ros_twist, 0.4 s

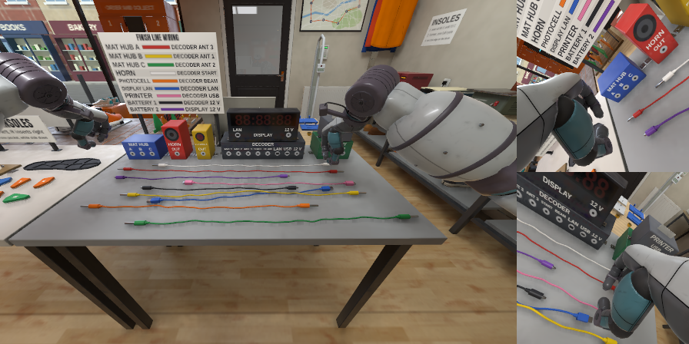R 781 -239 104, -10 -2 -100, 99 -6 -9, 6, tips 24 39 133, 26 78 135, 8 54 93. L 821 564 152, 7 37 -92, -100 -4 -9, 7, tips 24 -39 133, 27 -78 135, 8 -54 93. Base. Head 0 33. Camera 268 0 395, 84 0 -55, 0 -100 0

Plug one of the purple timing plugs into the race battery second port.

right_twist: {linear: {x: 0.052, y: 0.138, z: 0.036}, angular: {x: -0.34, y: -0.12, z: 0.07}}
right_gripper: {position: 0.006}
right_thumb: {thumb_x: 0.000, thumb_y: 0.000, thumb_z: 0.000}
right_index: {index_x: 0.000, index_y: 0.000, index_z: 0.000}
right_middle: {middle_x: 0.000, middle_y: 0.000, middle_z: 0.000}
left_twist: {linear: {x: 0.000, y: 0.000, z: 0.000}, angular: {x: 0.00, y: 0.00, z: 0.00}}
left_gripper: {position: 0.007}
left_thumb: {thumb_x: 0.000, thumb_y: 0.000, thumb_z: 0.000}
left_index: {index_x: 0.000, index_y: 0.000, index_z: 0.000}
left_middle: {middle_x: 0.000, middle_y: 0.000, middle_z: 0.000}
cmd_vel: {linear: {x: 0.000, y: 0.000}, angular: {z: 0.000}}
head: {pan: 0.00, tilt: 0.00}
